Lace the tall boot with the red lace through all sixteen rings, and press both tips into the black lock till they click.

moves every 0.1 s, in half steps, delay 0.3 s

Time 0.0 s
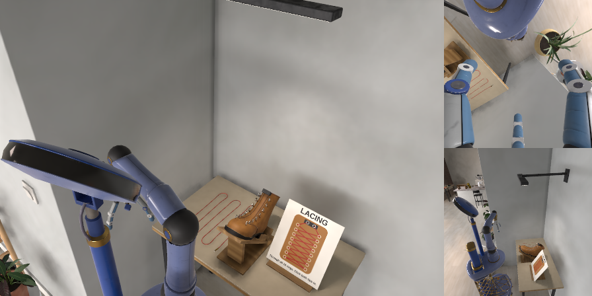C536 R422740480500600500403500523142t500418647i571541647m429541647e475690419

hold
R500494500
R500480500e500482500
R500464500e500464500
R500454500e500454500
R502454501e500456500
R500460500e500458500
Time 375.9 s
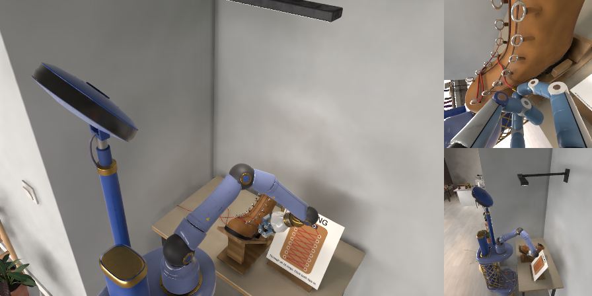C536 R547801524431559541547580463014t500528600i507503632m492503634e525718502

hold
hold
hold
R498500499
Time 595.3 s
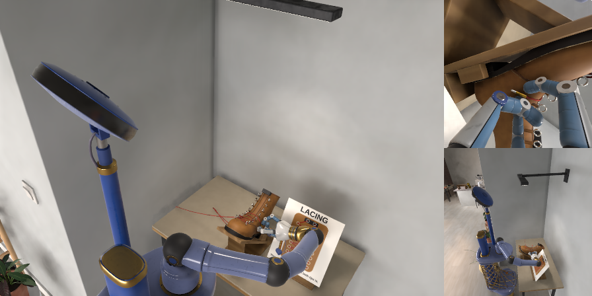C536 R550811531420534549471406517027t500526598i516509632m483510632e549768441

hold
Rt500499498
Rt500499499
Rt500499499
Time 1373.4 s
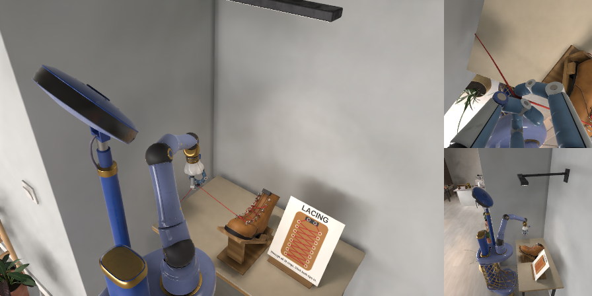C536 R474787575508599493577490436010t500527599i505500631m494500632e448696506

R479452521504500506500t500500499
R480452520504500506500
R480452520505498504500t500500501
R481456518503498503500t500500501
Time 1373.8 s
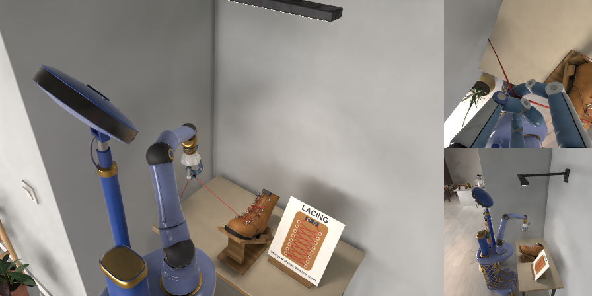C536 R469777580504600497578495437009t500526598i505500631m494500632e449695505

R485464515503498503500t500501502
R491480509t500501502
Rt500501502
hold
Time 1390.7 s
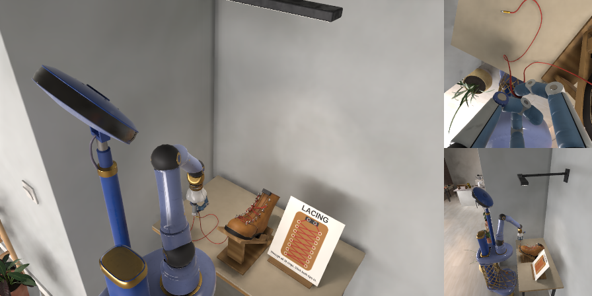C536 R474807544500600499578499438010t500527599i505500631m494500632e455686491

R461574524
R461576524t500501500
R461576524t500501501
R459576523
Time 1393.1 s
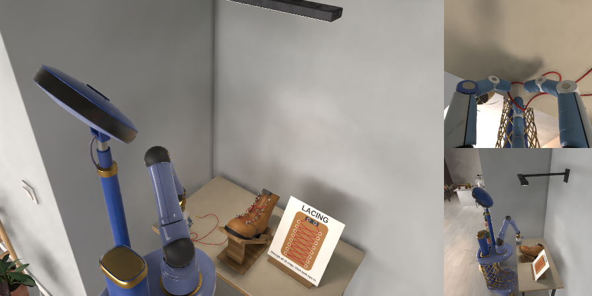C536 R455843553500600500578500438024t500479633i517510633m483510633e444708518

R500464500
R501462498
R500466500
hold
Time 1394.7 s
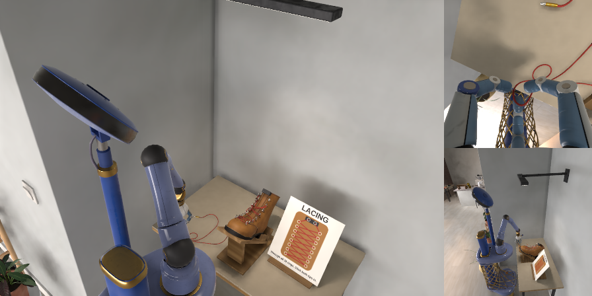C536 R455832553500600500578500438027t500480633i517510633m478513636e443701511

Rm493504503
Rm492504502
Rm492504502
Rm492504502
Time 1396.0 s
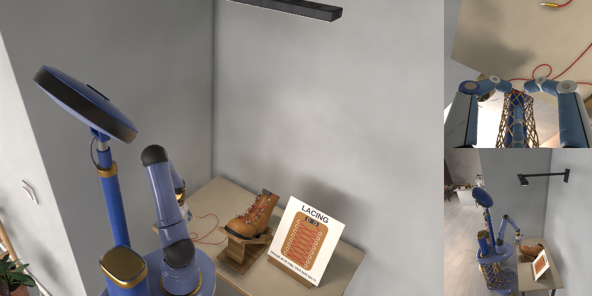C536 R455832553500600500578500438045t500480633i517510633m454526643e443701511

R517508521500490500500t500503500m520488489
R528512535500484500500m519489490
R535516544500482500500m513493493
R538518548502480501500m510494498
R540518549502478501500m508495499
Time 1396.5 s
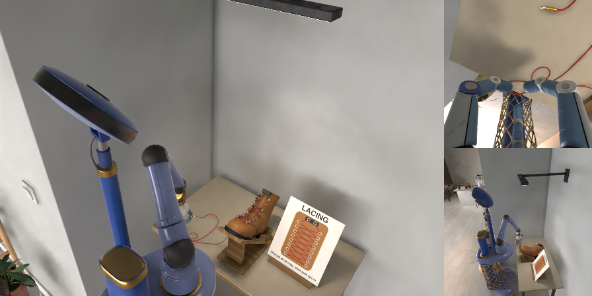C536 R459834557500600500582500443030t500483633i515509633m471517635e445704514

R540516547500480500500t500498500m507496500
R540516547500480500500t500501499i496498498m502499498
R538518548502478501500t500500499i500500499m502499500
R538518548502478501500t500499500i500500499m501499500
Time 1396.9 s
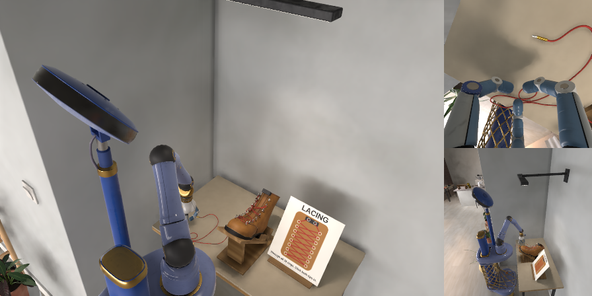C536 R466837566500600500589500455022t500483633i515509633m480511633e451710522

R538516543502480501500t500501499i497498498m505497498
R531514538502484501500t500504498i494496497m508496496
R522510525500490500500t500505497i493496496m508496495
R510504511t500499501i503502501m499501501
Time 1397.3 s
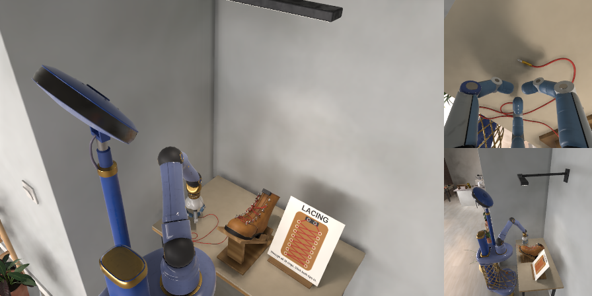C536 R474841576500600500595500469020t500483632i514508632m482510633e457717529

R501500503503498499500i505503503m497501503
hold
R500498500i503502502
hold
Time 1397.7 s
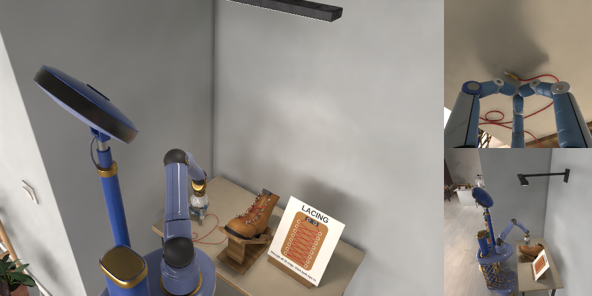C536 R478843581500600499597500475011t500485631i510506630m488507630e459719530

hold
hold
hold
hold
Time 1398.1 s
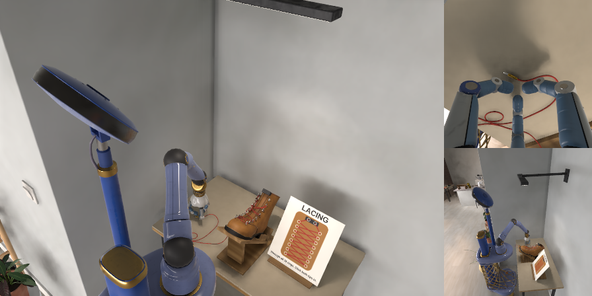C536 R478842581500600500597500476017t500483632i514508632m485508632e459719530

hold
Rt500504503
hold
Rt500509496
Rt500510495
Rt500510495
Rt500510494
Rt500509494
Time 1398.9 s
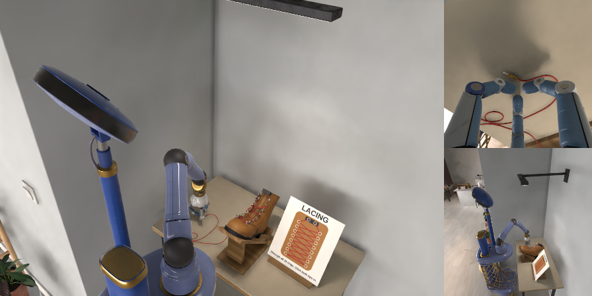C536 R478842581500600500597500476012t500491631i514508632m485508632e459719530

Rt500509493
Rt500509493
Rt500508493
Rt500508492
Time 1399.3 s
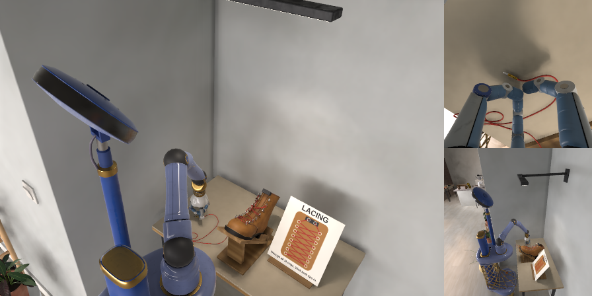C536 R478842581500600500597500476008t500503624i514508632m485508632e459719530

Rt500508492
R498502499t500507492
R494510504t500507492
R489520510500502500500t500506492
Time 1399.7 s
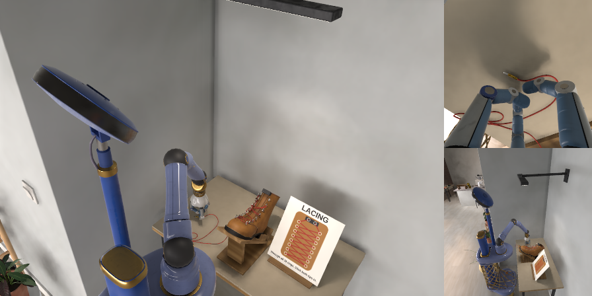C536 R478842581500600500597500476015t500513615i514508632m485508632e459719530

R488526512t500506493
R489524510t500506493
R493514506t500505493
Rt500504495
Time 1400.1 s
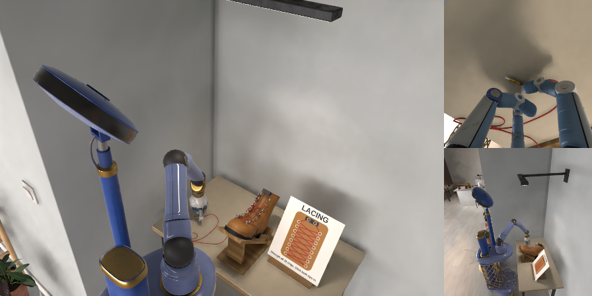C536 R476847583500600500597500475021t500522605i514508632m485508632e458722532

hold
hold
Rt500501501
R500500500
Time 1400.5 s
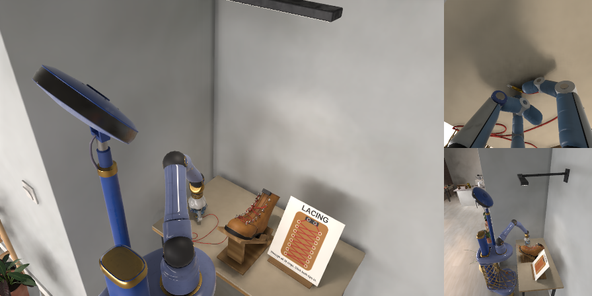C536 R475848583500600500597500475024t500527599i514508632m485508632e458724533

R500502500
R500504500t500499498
R500504500t500499499
Rt500499499
R500502500t500500499
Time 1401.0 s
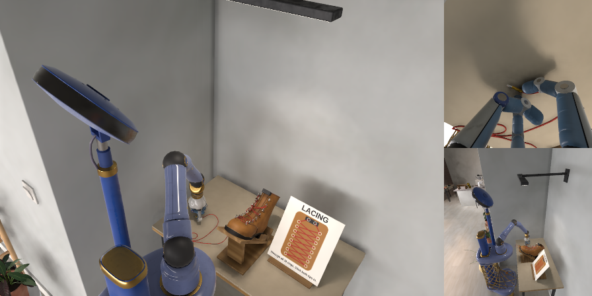C536 R475848583500600500597500475024t500528599i514508632m485508632e458724533

R500504500t500500499
R501504498
R500500500t500500501
Rt500501502m500501501
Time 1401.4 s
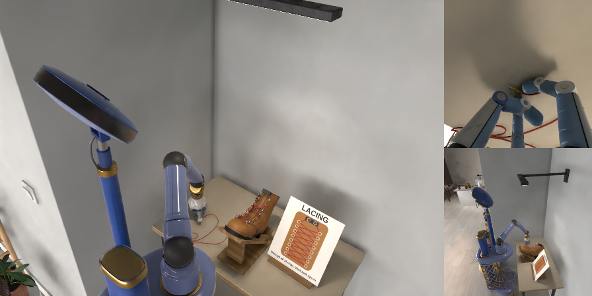C536 R475849583500600500597500475024t500527597i514508632m485508632e458725533

hold
hold
Rt500499498
Rt500499499
R501500498t500499499i497498501m504498501
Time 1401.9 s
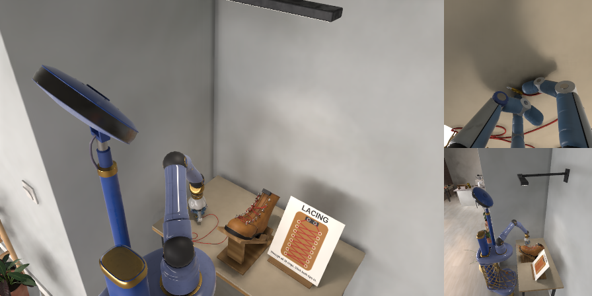C536 R475849583500600500597500475024t500527598i514509632m486508632e458725533

Rt500500499
Rm503499501
Rt500501500m500500501
Rt500500501i501500501m498501501
Rt500500502i502501502
Rt500500502i503501502m497501502
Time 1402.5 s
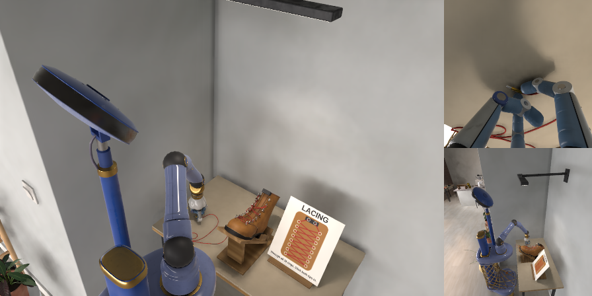C536 R475849583500600500597500475020t500527598i512507633m489506633e458724533

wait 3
Rt500499499i496498501m504498501
hold
Rt500500499
Ri500500501m500500501
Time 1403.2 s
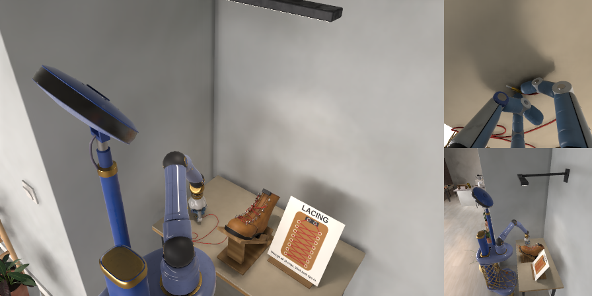C536 R475849583500600500597500475020t500527599i512507634m488506634e458724533

Ri502501502m498501502
Rt500500501i503501502m497501502
Ri504501502m496501502
hold
hold
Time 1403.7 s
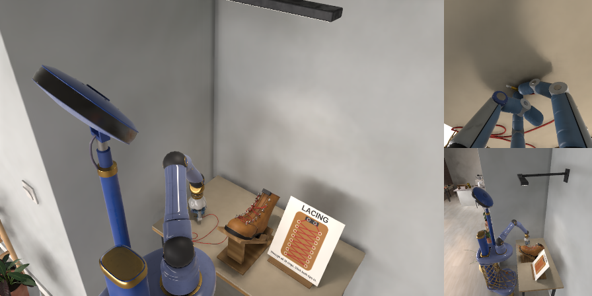C536 R475849583500600500597500475015t500527599i509505634m491505634e458724533

R500498500
R500492500
R500486500t500500498i501500501m499500501
R500482500
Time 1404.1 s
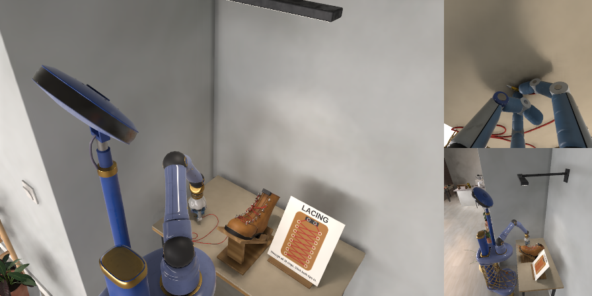C536 R475848583500600500597500475017t500527600i510505634m490505634e458724533

R500480500t500500499
R500486500t500500501
hold
Rt500500502
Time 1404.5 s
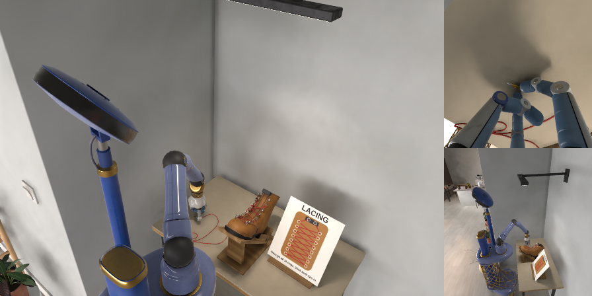C536 R475845583500600500597500475019t500527598i512506635m488505635e458722532

hold
R500504500t500500498
R500510500t500499498
R500514500
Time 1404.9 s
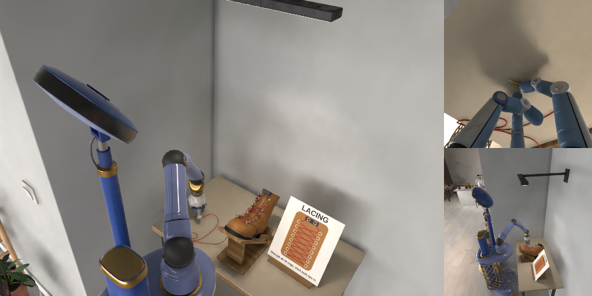C536 R475844583500600500597500475019t500527600i512505635m489505635e458722532

R500514500t500500499
R502512501
R502508501t500501500
R500504500t500500501
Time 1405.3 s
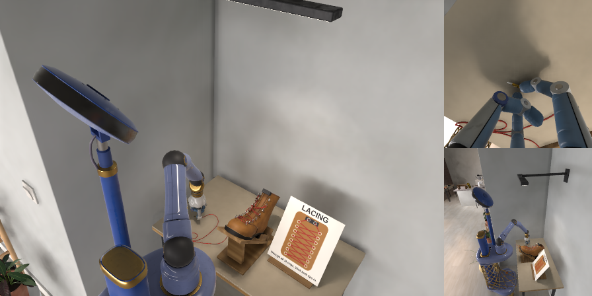C536 R475847583500600500597500475019t500526598i512505635m489505635e458723533

Rt500500502
Rt500500502i499500500
Ri499499500m501500500
Rt500500498i496499500m504499500
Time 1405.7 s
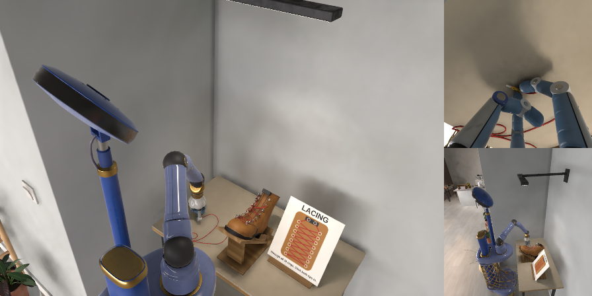C536 R475848584500600500597500475019t500527598i512505635m489505635e458724533

Rt500499498i494498498
Ri493497495m506498497
Rt500500499i493497495m507497495
Ri493497495
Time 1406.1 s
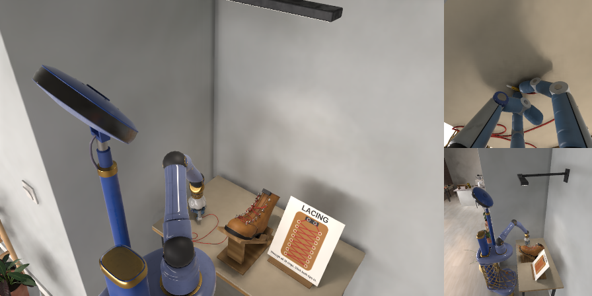C536 R475848584500600500597500475016t500527599i510505635m490505635e458724533

Rt500501500
Rt500501501
Rt500500502m506500497
Rt500500502i494499496
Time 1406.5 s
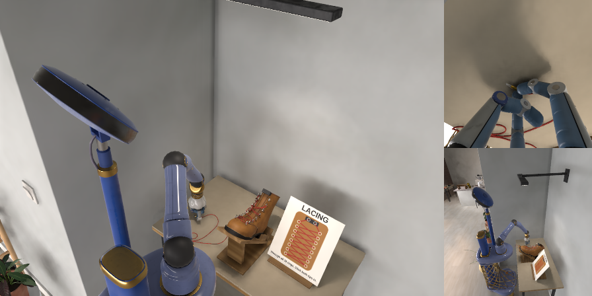C536 R475848584500600500597500475013t500527597i507503634m492503634e458724533

hold
hold
R501496498
R503490499
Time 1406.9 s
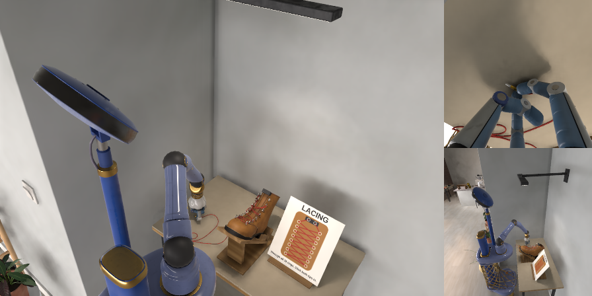C536 R475848584500600500597500475013t500527600i507502634m492502634e458724533

R502484501
R500480500
R498480499
R498482499
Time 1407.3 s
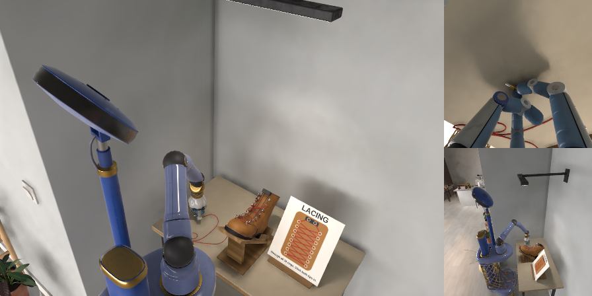C536 R475846584500600500597500475013t500527600i507502634m492502634e458723532

R500488500
hold
hold
hold
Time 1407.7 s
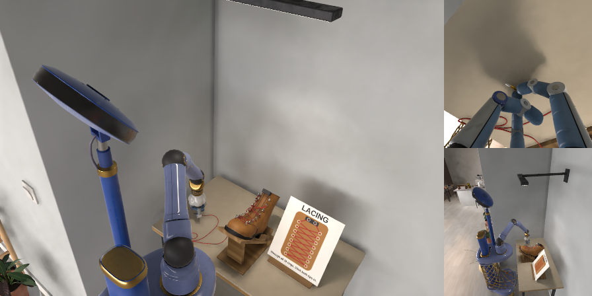C536 R475843583500600500597500475013t500527600i507502634m492502634e457721531

R500482500
R500466500
R503456493500504500500
R508452482500510500500
R518446460500520500500
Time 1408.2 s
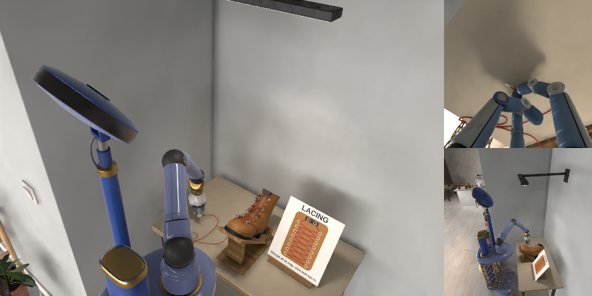C536 R475840583500600500597500475013t500527600i507502634m492502634e457718530

R529438441498530499500
R534430430498536499500
R533428427497538501500
R533428432497534501500
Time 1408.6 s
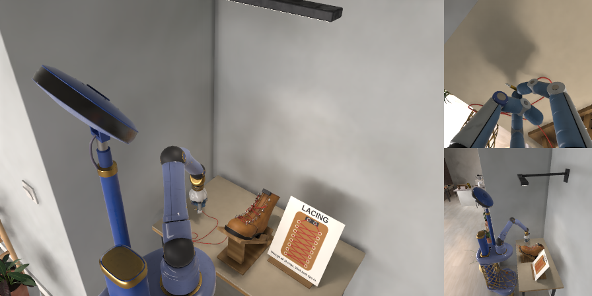C536 R479828576500600501592500462013t500527600i507502634m492502634e457708522

R535424437495530502500
R536418444489518506500
R537412451484508510500
R538410455481502513500
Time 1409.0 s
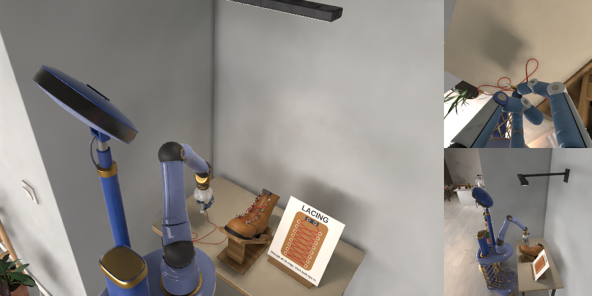C536 R486812561499600500580501440013t500527600i507502634m492502634e459695508

R537408457481500513500
R538408460481498513500
R540414459478498514500
R558442454472500518500
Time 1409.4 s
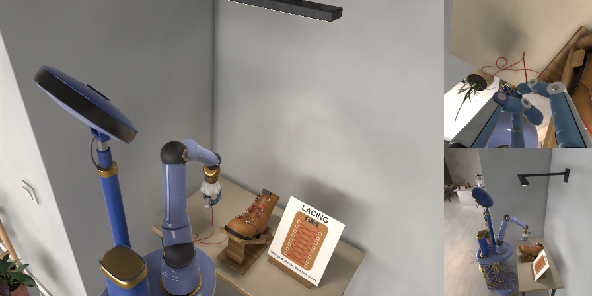C536 R493796552492599491578501437013t500527600i507502634m492503634e464688498

R573476450467500525500
R581506451464500527500
R578524454467500525500
R567526458480500515500
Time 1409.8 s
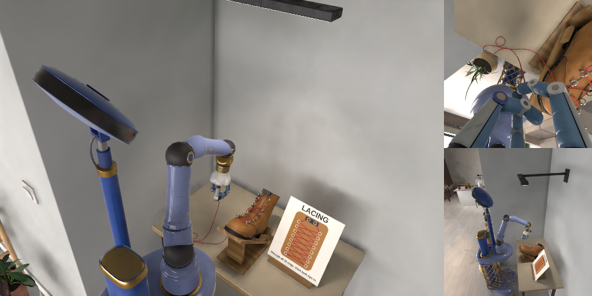C536 R503781542480595476578500438013t500527600i507502634m492502634e471690500

R558520458
R549512459
R546508461
R537504466508504501500
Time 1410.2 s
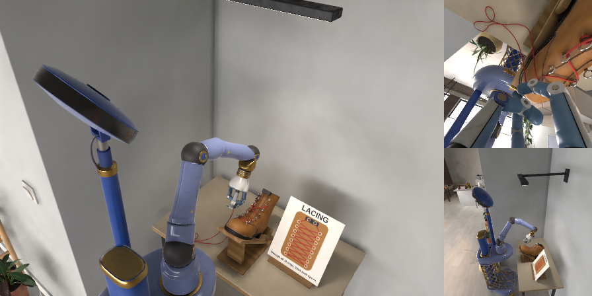C536 R518784532467585459578500437013t500527600i507502634m492503634e481698510

R526502468515508505500
R511506474515506505500
R499510487510504502500
hold
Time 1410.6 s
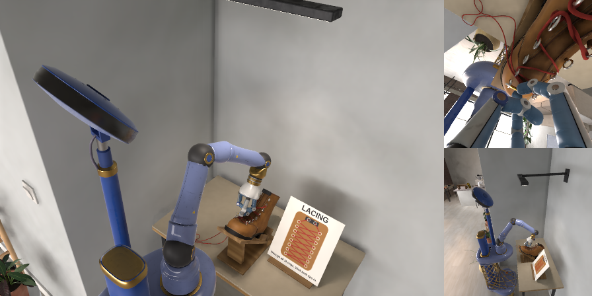C536 R526786524465586463577504436013t500527600i507502634m492502634e486697507

R498500499503502499500
hold
hold
R500500500
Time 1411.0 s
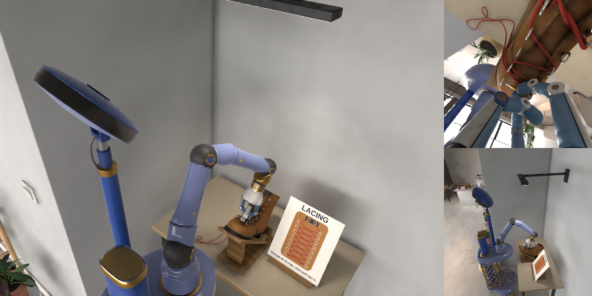C536 R527787522463588470575509434013t500527600i507502634m492502634e487696505

hold
hold
R497502503
R494502504
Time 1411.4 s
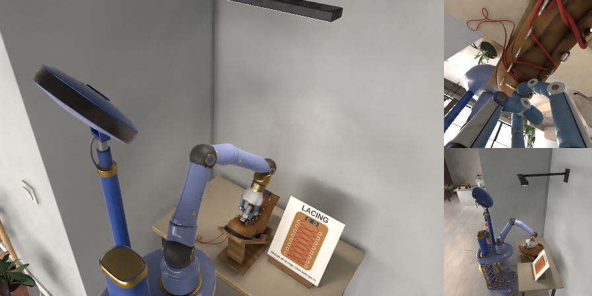C536 R527787521463588470574509434013t500527600i507502634m492502634e487696505

R493502506
R494500504
R494500504
R495500502
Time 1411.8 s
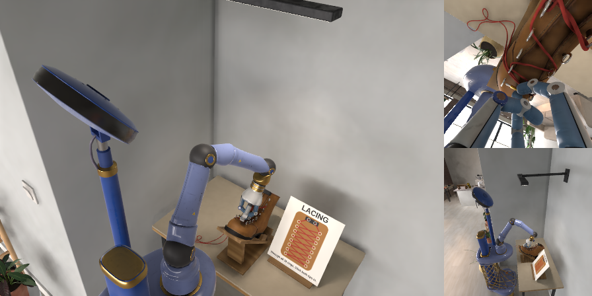C536 R526788522463588470575509434013t500527600i507502634m492502634e486696505

R497500503
R496500505
R496500505
R495500502
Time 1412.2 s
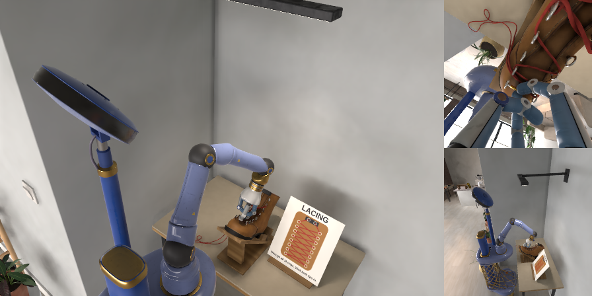C536 R525788523463588470575509434013t500527600i507502634m492503634e486696505

R492500503
R491500505e491502505
R491498505
R491496505
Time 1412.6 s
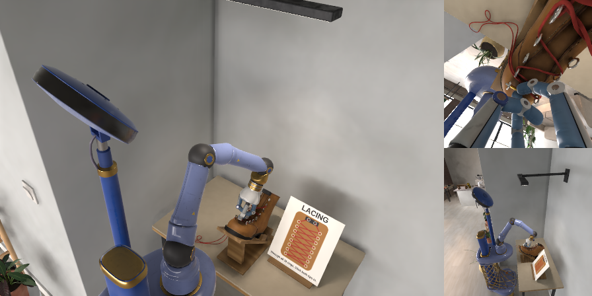C536 R524788524463588470574509434013t500527600i507502634m492503634e485695505

R493496506
R498496505
R499496506
R498496504
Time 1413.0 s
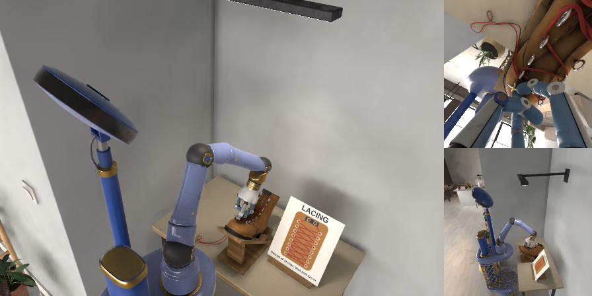C536 R522788525463588470575509434013t500527600i508503634m492503634e484695506

R498496504t500500499
hold
hold
Rt500500501i495498497
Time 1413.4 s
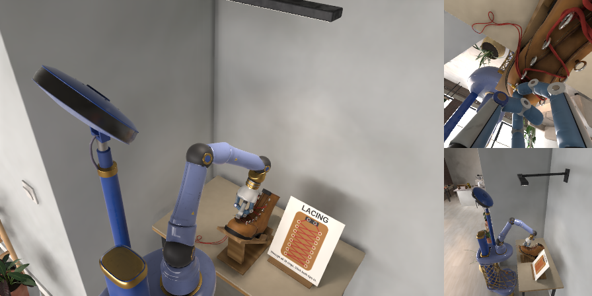C536 R521787525463588470575509434014t500527600i508504634m492504634e483695506

Rt500485521i498499498m502499498
Rt500463532i503502497m497502497
Rt500460529i508505497m491505497
Rt500471515i509506497m490505497
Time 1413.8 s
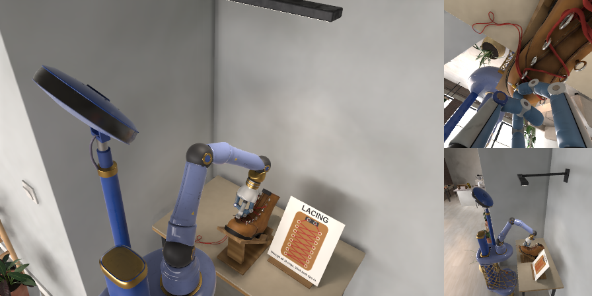C536 R521787525463588470575509434014t500527600i508504635m492504635e483695506

Rt500485506i505504499m495504499
Rt500493502i502501501m499501501
Rt500496501m501500501
hold
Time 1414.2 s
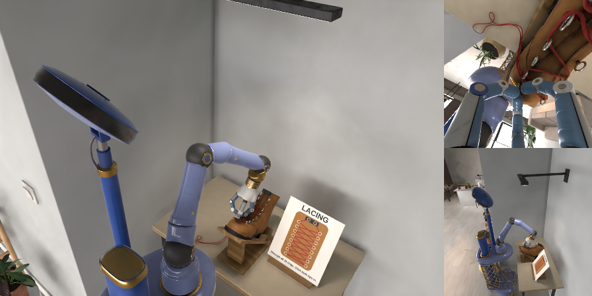C536 R521787526463588470575509434016t500488631i515509631m484508632e483695506

hold
R502496501i499500500
R504494502
R505490502
